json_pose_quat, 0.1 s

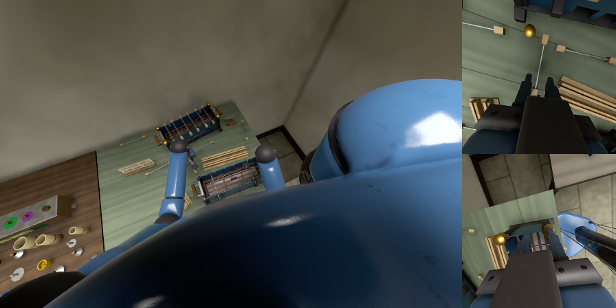R 251 -303 162, -2 -27 -96, -100 7 0, 36. L 505 48 77, 17 2 -98, 13 -99 0, 30. Base. Camera 84 -23 890, 39 -18 -90, -42 -91 0
{"right": {"position": [0.251, -0.303, 0.162], "rotation": [0.097, 0.675, -0.726, 0.092], "gripper": 0.036}, "left": {"position": [0.505, 0.048, 0.077], "rotation": [0.004, -0.994, -0.064, -0.087], "gripper": 0.030}, "base": [0.000, 0.000, 0.000]}

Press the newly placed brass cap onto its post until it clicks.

{"right": {"position": [0.250, -0.304, 0.147], "rotation": [0.095, 0.676, -0.725, 0.090]}, "left": {"position": [0.507, 0.047, 0.076], "rotation": [0.005, -0.994, -0.064, -0.086]}}
